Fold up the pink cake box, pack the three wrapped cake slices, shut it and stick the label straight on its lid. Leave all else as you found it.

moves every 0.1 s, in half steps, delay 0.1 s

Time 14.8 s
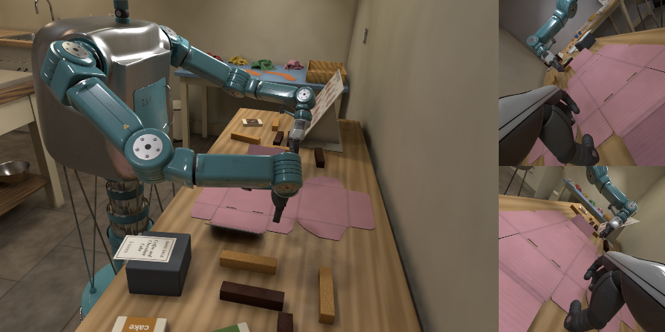C527 R527628436501600508522492597028t517517607i516577607m506543574e455576408 L547628521498600492523509597028t516483606i516423607m506456574e494577578

R508548506 L507548494
R507546504 L505546495
R505542505 L501544496
R503538503 L501538498
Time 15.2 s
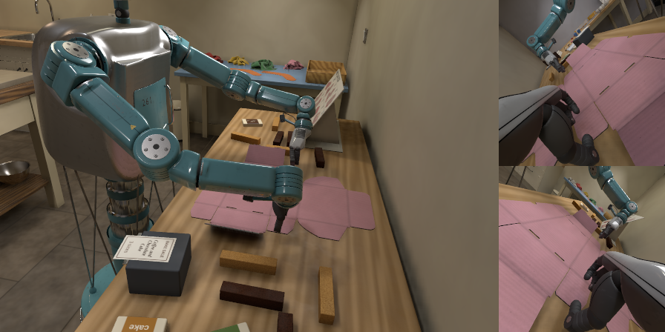C527 R529638437501600508523492597028t517517607i516577607m506543574e458578415 L548638520498600492523509597028t516483606i516423607m506456574e494578571

R501530504 L501528498
R501520506 L499518494
R502510508 L498510492
R502504510t499500500 L497506488
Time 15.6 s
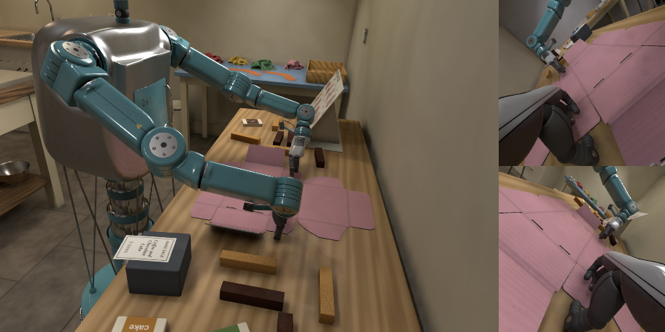C527 R529643438502600508523492597028t517517607i516577607m506543574e460578418 L548643519498600491523509597028t516483606i516423607m506456574e494579568

R503504512 L497506486
R503502514 L497504486
R503494512 L496494491
R503482512 L496482491
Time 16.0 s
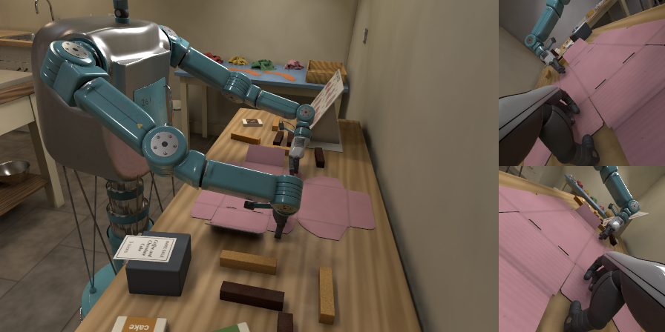C527 R530643440501600507523492597030t516515607i516577607m506543574e460578418 L548643518499600492522508597029t516484607i516423607m506456574e494579568

R502464516t499503499e493494479 L497466486
R503452522 L495454479t500497499
R506448534t499504498 L492448465e505488513
R509452547t499505497 L487450454
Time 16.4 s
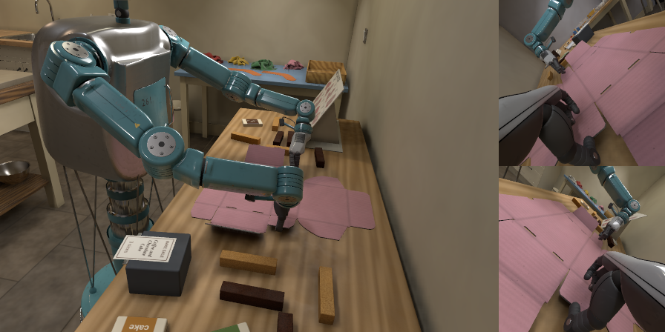C527 R530635442501600507523493597031t516514608i516577607m506543574e458577414 L548636516499600493522508597031t517486608i516423607m506456574e495578571

R512468561506498499500 L484468440495502503500t499495498
R513488565512500499500t499505498 L484488434489502505500t499495498
R515508572518500498500 L480508427483502506500
R517528570520498497500 L481530428481500507500
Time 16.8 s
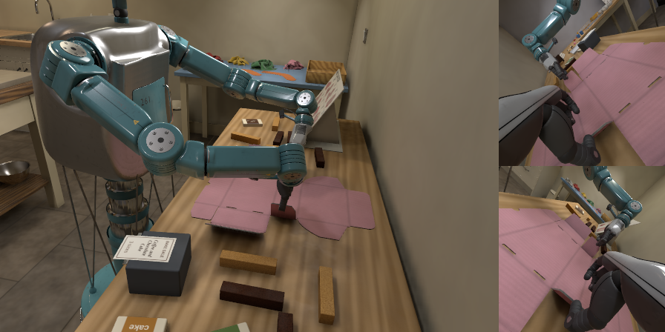C527 R532628453503599512523488597026t516519606i516577607m506543574e460577418 L545627505498599488523512597027t517482606i516423607m506456574e495578567

R516518558519500495500 L488520441481500505500
R507524548516500496500t500499500 L485524454484500504500t499500500
R505538528506500499500t500498500 L491538471
R503546512498500500500t500498501 L499546488502500500500t500501500
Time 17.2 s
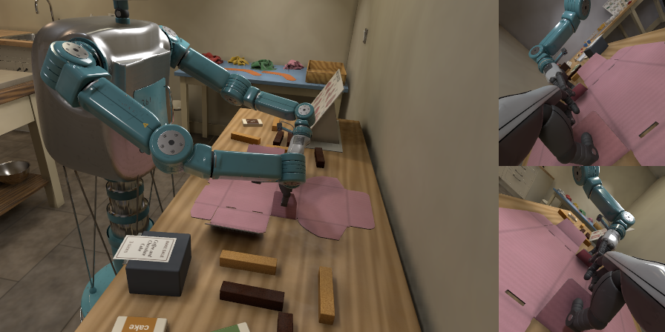C527 R535634465505597524522476594025t515520605i516577607m506543574e463579426 L542634493494597476522524594026t516480605i516423607m506456574e493580559

R501540506494500501500t501497501 L499540496505500497500t500502501
R501528504494500501500 L499526496505500497500
R501494498t501498501 L500496502t500502501
R499462488500500500500 L502464510500500500500t500502501
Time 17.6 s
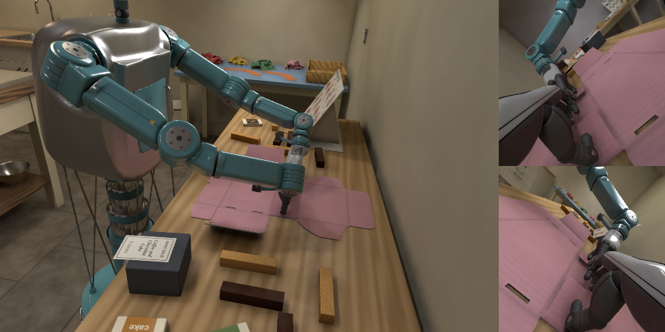C527 R535640466504598521522479595027t516518606i516576607m506543574e464579430 L542640492495598479522521595026t516481606i516424607m506456574e493580556

R494444473500500500500t500498500 L504444526500500500500t500502500
R485440462496500501500e477496436 L503440540504500499500
R475450455494500501500t499500500e471494431 L498450554506500499500e504492567
R462462453492500502500t500501500 L489462558508500500500
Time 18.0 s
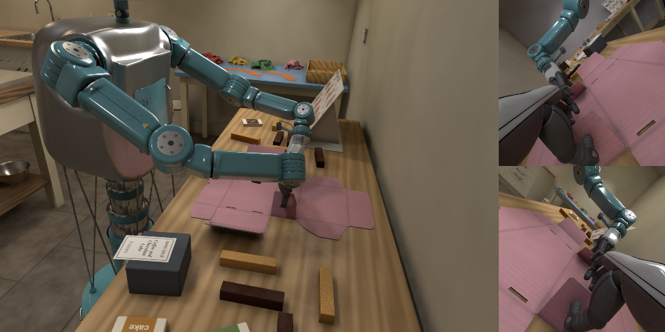C527 R533629460504598519522481596029t516516607i516577607m506543574e459578417 L543629498496598481522520595028t516483607i516423607m506456574e494580568

R441474477488504503500 L461472544512496499500
R422484508487510505500 L431480522514494497500
R419494523493530504500 L434486501514496497500
R430500525498552500500 L457490483512498499500
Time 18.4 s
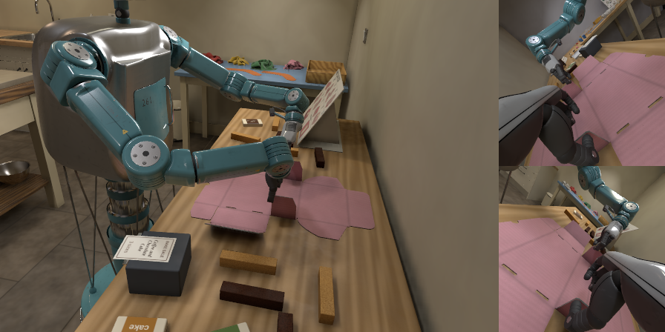C527 R520624457503599510529490595028t516517607i516577607m506543574e446582403 L533624506498599490520510597028t516483607i516423607m506456574e490582583

R434506526501566498500 L473492472512500499500
R433506530503568497500 L476492469512500499500
R430508533506568499500 L477494473512500497500
R427510532506568499500 L479498474510500498500
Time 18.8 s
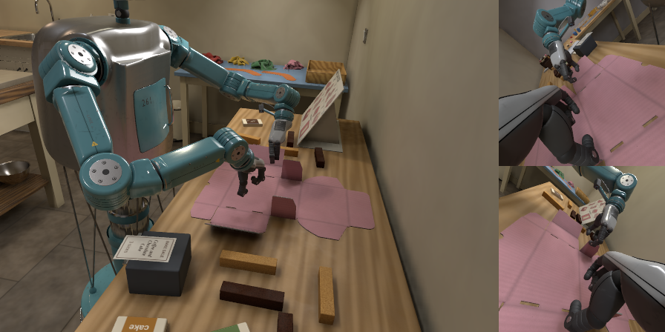C527 R506626462508599507569489572028t516517607i516577607m506543574e429588395 L527622501500600499519501598028t516483607i516423607m506456574e491581580

R419520530501570498500e424570535 L479510474
R411528531500570500500 L480522476502500500500
R405534531500570500500 L481530480
R407536530498568500500 L481532482
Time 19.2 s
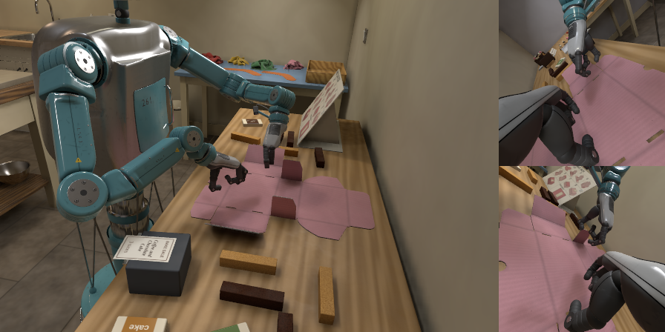C527 R488630468512599504595488529028t516517607i516577607m506543574e412604405 L523625496501600503519497598028t516483607i516423607m506456574e491583577

R422530525498556500500 L486528485
R441522520498542500500 L489520490
R467514510499524502500 L494510493
hold
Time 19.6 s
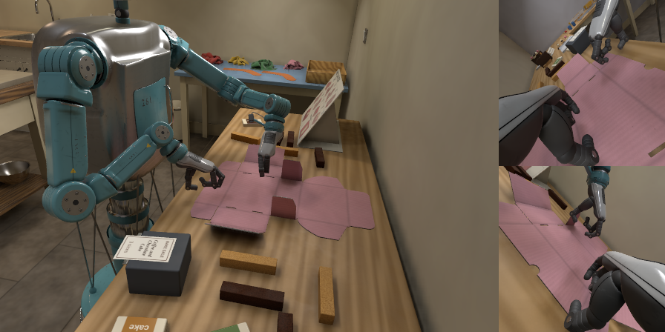C527 R472636473512599499599488493028t516517607i516577607m506543574e400612418 L520630493501600503519497598028t516483607i516423607m506456574e490585575

R500502500
hold
Li500500501
Lt501501503i500498505m500500503
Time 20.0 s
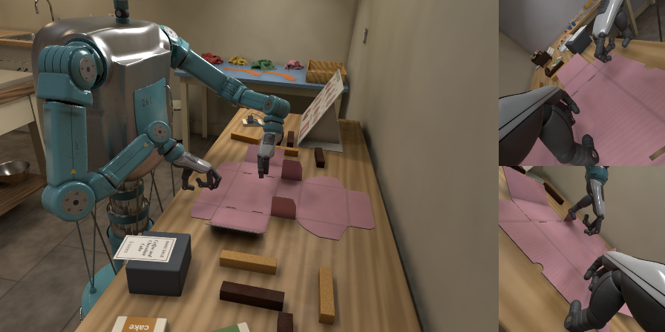C527 R472636473511599499599489491028t516517607i516577607m506543574e400612419 L520630493501600503519497598028t516483607i516423607m506456574e490585575

Lt502507512i500489514m499496520
Lt500517516i502479516m498475542
Lt499525513i504477511m498451546
Lt500521506i505487504m499442531
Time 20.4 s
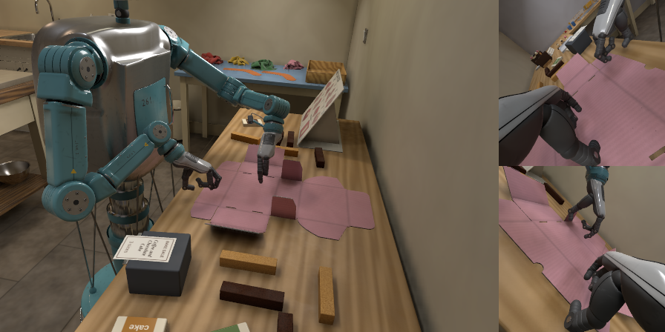C527 R472636473511599499599489491028t516517607i516577607m506543574e401612419 L520630493501600503519497598065t516499623i517402624m504437615e490585575

Lm500460511
Lt499505499i502497499m500479500
Li501497499
hold
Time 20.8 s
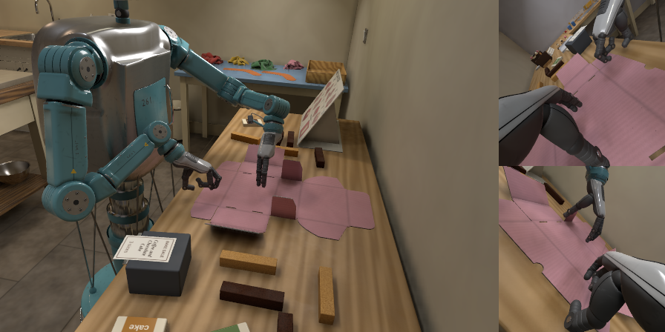C527 R472636473511599499599489491028t516517607i516577607m506543574e401612419 L520630493501600503519497598096t516512623i521395624m504395625e490585575

hold
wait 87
R500514500 L500522502
R500526500 L499542502
R502528500 L496544501
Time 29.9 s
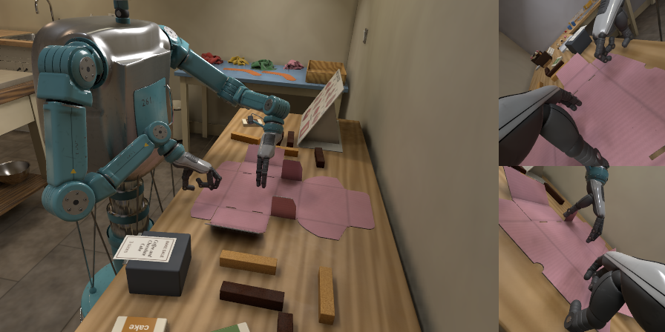C527 R472638473511599499599489491028t516517607i516577607m506543574e400612418 L520633493501600503519497598096t515512623i521395624m504394625e489587575

R504522499e500496490 L498536500
R503516497 L500528500
R505514497 L500526502
R510508498
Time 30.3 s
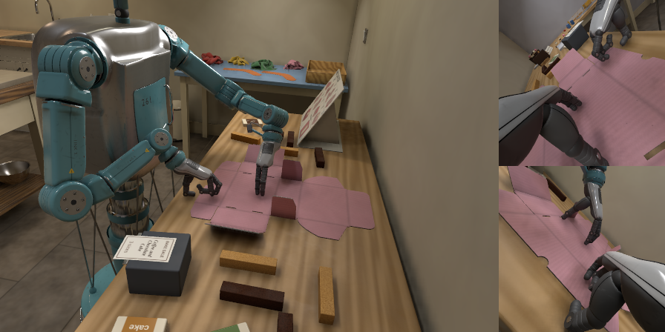C527 R472643473511599499599489491028t516517607i516577607m506543574e400611417 L519638493501600501519499598096t515512623i521395624m505395624e487588575

R514504497 Lm499498502
R516504496 L499522502
R516502496500498498500
R511498495499496486500 Lm498498502
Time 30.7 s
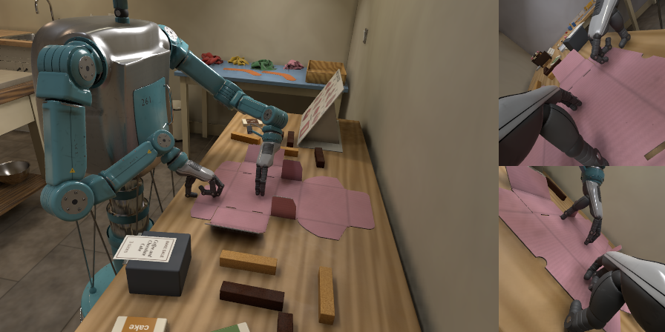C527 R475643473511599499599489492028t516517607i516577607m506543574e401611417 L519639493501600498519501598096t515512623i521395624m505395624e487589575

R507492496498494474500 Lm498497502
R504488499500488465500t499501499
R504484501499484463500
R504480501502482465500
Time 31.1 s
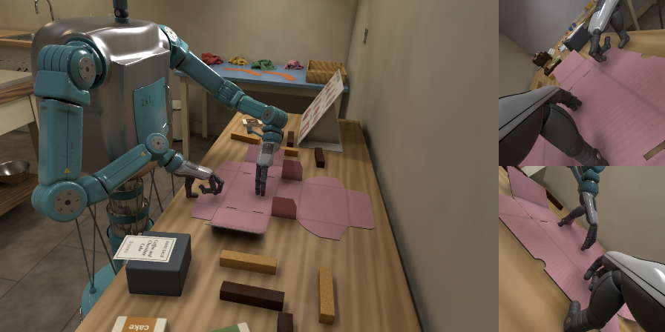C527 R475641473529596499596471498029t517516607i516577607m506543574e395609412 L520638493501600498519502598096t515512623i521395624m504394625e487589575

R506476501502480467500t499502499
R510472500502480473500
R516466498502482483500e510480465 Lt501500500
R524462496501490496500e531486474 Lm501499501
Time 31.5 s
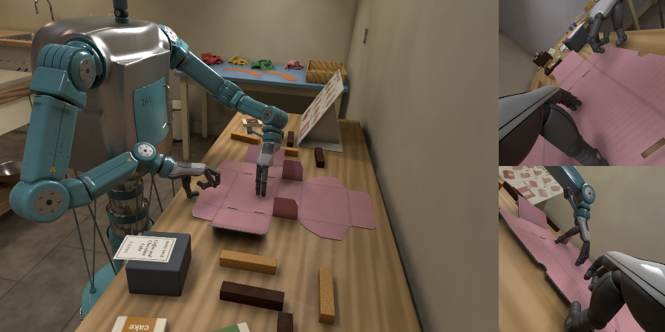C527 R477635473548587506587451510028t516517607i516577607m506543574e392604405 L520639493501600498519502598096t515512623i521395624m503392625e487589575

R533460492500498508500 Lm502500501
R547462489497508523500t501499500
R559470488496514534500 Lt500500499
R569482488496516536500 Lm502501502
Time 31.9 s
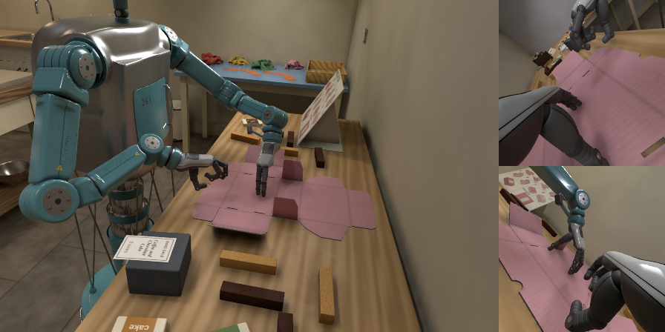C527 R485627471540592504591460510028t516517606i516577607m506543574e407605406 L520639493501600498518502598096t515512623i521395624m503392625e487589575

R574498484498516533500
R572512483499516523500 Lm502502502
R566522482501514512500 Lt500500501
R550526484501512506500e530498513
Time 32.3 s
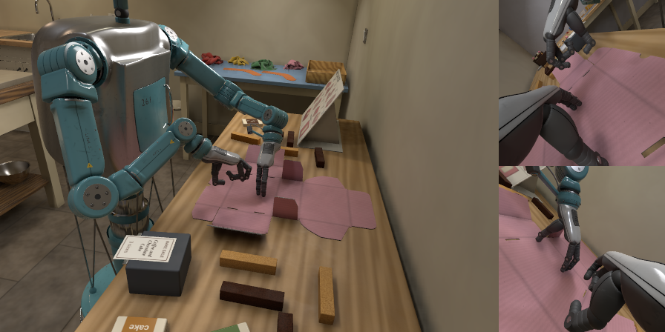C527 R499628468521598500598479499028t516517607i516577607m506543574e422606414 L520639493501600498518502598096t515512622i521395624m504392625e487589575

R536524487500510502500 Lt500500501m502503502
R523522493500508500500
R515520494500506500500
R511520495500504500500
